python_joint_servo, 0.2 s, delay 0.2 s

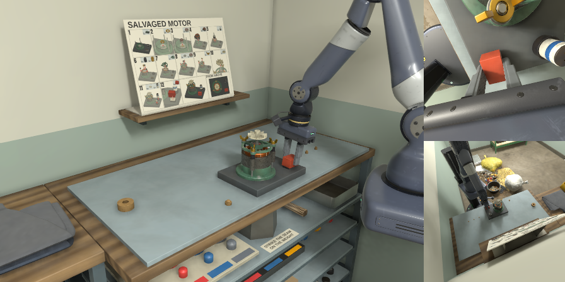R joints 5 31 114 4 30 -80, 408 -25 63, 9 3 -100, 94 -33 8, 31. Torso joints 535. Base. Camera 112 1000 514, 47 -81 -35, -87 -50 0
arm.servo_j([0.095, 0.535, 1.994, 0.070, 0.524, -1.391])
arm.gripper.move(0.031)
torso.move(0.535)
base.move(0.000, 0.000, 0.000)

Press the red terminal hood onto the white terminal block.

arm.servo_j([0.077, 0.557, 1.958, 0.062, 0.546, -1.367])
arm.gripper.move(0.000)
